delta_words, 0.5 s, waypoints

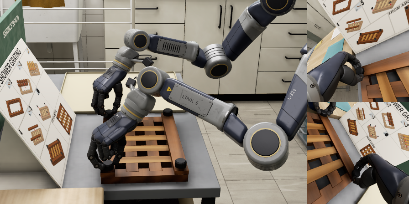R -126 614 1304, 0 100 0, -81 0 -59, 23, tips 14 28 124, 24 65 125, 7 66 125, -10 40 60, -21 40 54. L -101 611 1001, 0 100 -1, 94 0 33, 23, tips 16 -29 124, 23 -67 125, 6 -66 125, -10 -40 60, -21 -39 54. Base. Camera 1545, 1 41 91, 100 -2 0

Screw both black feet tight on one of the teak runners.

R right 1 up 1 near 1 cw 56 close 15t503510498i499496499m500495498r499502497l500501498 L down 1 near 1 cw 56 close 15t499490497i499505499m500505498r500499497l500499498 B500500500
